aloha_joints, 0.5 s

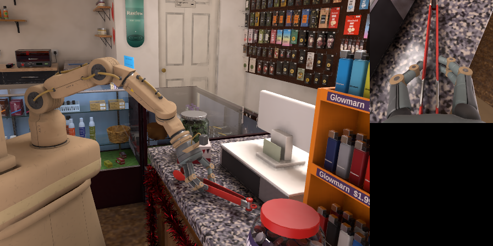R joints 79 59 71 -59 23 159, 97 -531 28, -16 -64 -76, -96 29 -5, 23, tips 0 -20 121, 10 18 122, -10 18 122. Torso joints 540. Camera -626 -807 423, 87 41 -28, 43 -90 1
[1.382, 1.028, 1.231, -1.033, 0.405, 2.774, 0.22, 0.000, -0.020, 0.121, 0.010, 0.018, 0.122, -0.010, 0.018, 0.122, 0.540]

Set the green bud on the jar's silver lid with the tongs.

[1.370, 0.955, 1.225, -0.908, 0.473, 2.610, 0.08, 0.000, -0.012, 0.119, 0.010, 0.011, 0.120, -0.010, 0.011, 0.120, 0.540]
